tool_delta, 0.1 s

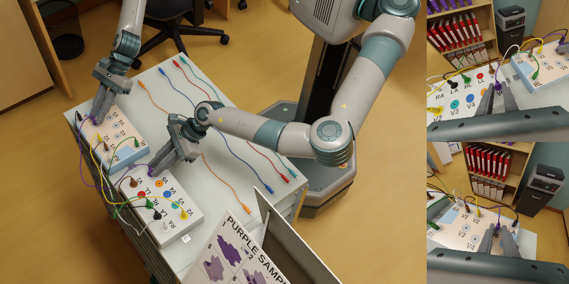R -379 1173 888, -44 71 -55, -78 0 62, 22. L -178 1173 696, -65 71 -25, -37 -1 93, 22. Base. Camera 1241, 0 83 56, 100 0 0

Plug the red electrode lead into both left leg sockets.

R501499463500496495500 L502500461500496505500 B500500500
